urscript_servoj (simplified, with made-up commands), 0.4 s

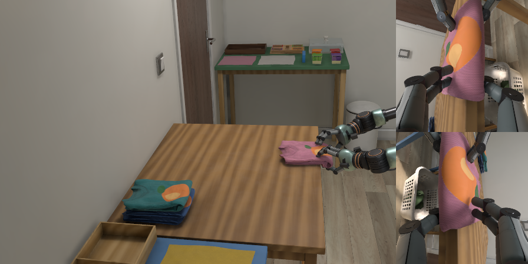R joints 5 -5 65 85 -32 -90, 596 -61 13, 78 56 -29, 34 0 94, 38, tips 0 -31 146, 12 24 147, -12 24 147. L joints 4 -7 65 83 -31 -89, 595 52 12, 78 -55 -29, -35 0 -94, 35, tips 0 29 146, 12 -23 146, -12 -23 146. Torso joints 783. Base. Camera 675 1728 861, 23 -89 -39, -97 -22 -7
right: servoj([0.0832, -0.0942, 1.1390, 1.4771, -0.5551, -1.5650])
right: rq_move(178)
right: set_thumb([0.000, -0.031, 0.146])
right: set_index([0.012, 0.024, 0.147])
right: set_middle([-0.012, 0.024, 0.147])
left: servoj([0.0782, -0.1174, 1.1426, 1.4478, -0.5397, -1.5526])
left: rq_move(185)
left: set_thumb([0.000, 0.029, 0.146])
left: set_index([0.012, -0.023, 0.146])
left: set_middle([-0.012, -0.023, 0.146])
set_torso([0.783])
set_base([0.000, 0.000, 0.0000])

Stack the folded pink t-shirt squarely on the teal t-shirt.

right: servoj([0.0760, -0.0946, 1.1497, 1.4722, -0.5561, -1.5601])
right: rq_move(209)
right: set_thumb([0.000, -0.023, 0.146])
right: set_index([0.012, 0.016, 0.147])
right: set_middle([-0.012, 0.015, 0.147])
left: servoj([0.0693, -0.1169, 1.1546, 1.4437, -0.5416, -1.5468])
left: rq_move(213)
left: set_thumb([0.000, 0.021, 0.146])
left: set_index([0.012, -0.016, 0.146])
left: set_middle([-0.012, -0.016, 0.147])
set_base([0.000, 0.000, -0.0002])
